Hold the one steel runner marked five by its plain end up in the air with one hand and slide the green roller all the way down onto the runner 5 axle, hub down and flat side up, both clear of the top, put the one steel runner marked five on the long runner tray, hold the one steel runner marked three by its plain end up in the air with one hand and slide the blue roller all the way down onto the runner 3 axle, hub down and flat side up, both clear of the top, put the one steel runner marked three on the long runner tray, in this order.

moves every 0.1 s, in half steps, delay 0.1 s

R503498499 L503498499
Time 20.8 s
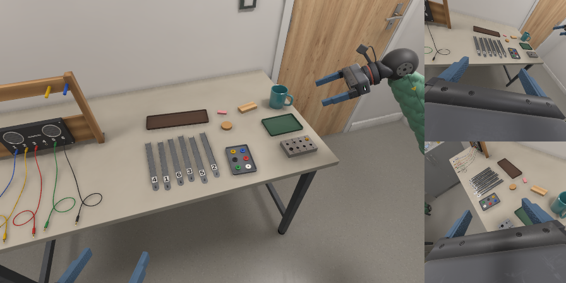C546 R590613417414551510514505599110e715674371 L456617292513534593599488490110e439715197

Re511488499
R501496498e535462495
Re547446493
Re548444491 L501496496
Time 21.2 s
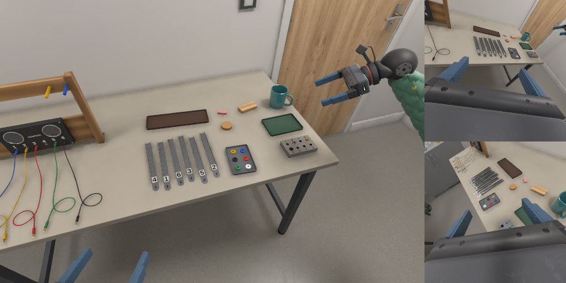C546 R589613417414551510514505599110e719671371 L456617292513534593599488490110e439715197

Re546444490
Re542446489
Re537446490
Re533446490
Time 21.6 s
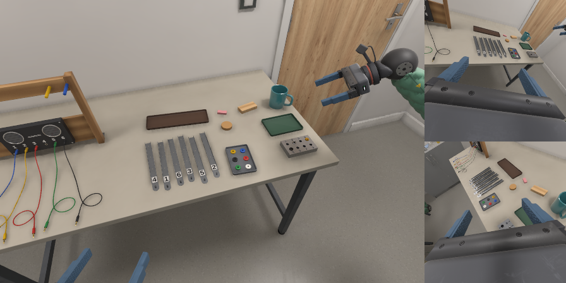C546 R589613417414551510514505599110e731655368 L456617292513534593599488490110e439715197

R503498497e529448491
Re527448490
Re522450491
Re520452492
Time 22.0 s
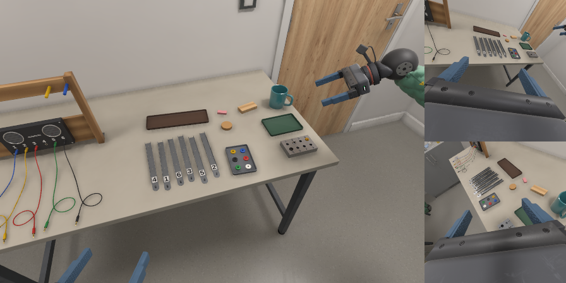C546 R589613417414551510514505599110e738644365 L456617292513534593599488490110e439715197

Re520454490
Re513456494
Re508468496
R503498499
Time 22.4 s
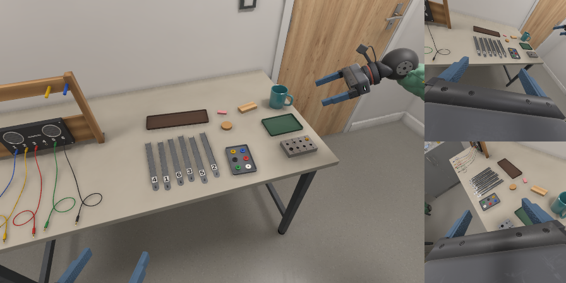C546 R590613417414551510514505599110e742635363 L456617292513534593599488490110e438715197

hold
hold
hold
R491506495500498500497 L504502512497500501500
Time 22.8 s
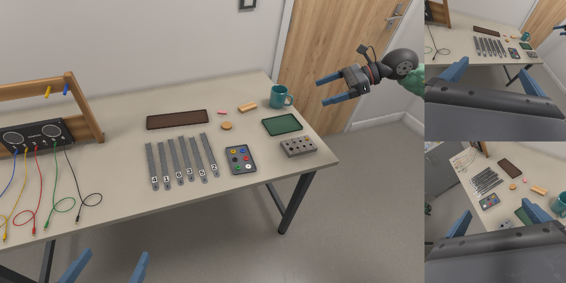C546 R590613417414551510514505599110e742634363 L456617292513534593599488490110e439715197

R479518488500498500490 L507510528494498500494
R462534483502496501500 L510520552489496501500
R448544478503494499491 L513526568487496500489
R435554474503490499500 L516532584483494501500
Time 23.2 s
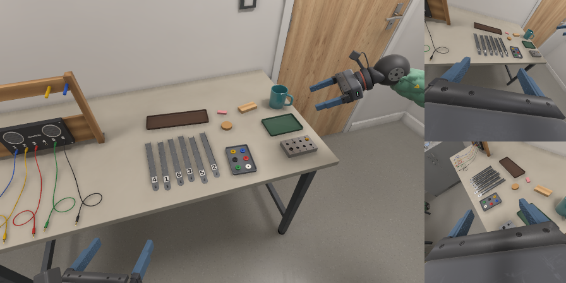C546 R582620414414551507511504599091e738637366 L458621302511541591599488493099e434709197

R429560472503490499492e455524531 L517536592481494500494
R424566470500490500500e449526533 L518538595480494502500
R427562471503490499491e447528532 L519538593480494502495
R428564469503490499500e445532532 L519536593480494502500e447412539
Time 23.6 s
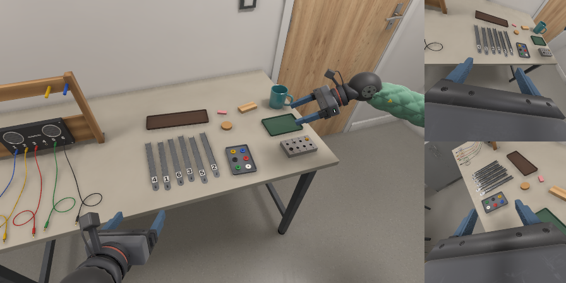C546 R567633409414552502504503600074e729642372 L461630322507554584599488499088e424692198

R432562470503492499491e445532530 L520534591481494500495e447402543
R435556474500492500500e446530528 L518532584483494501500e455408546
R443548476500492500500 L515528573485494501500e481468580
R447548476502494501491 L517528569485496499494e504520613
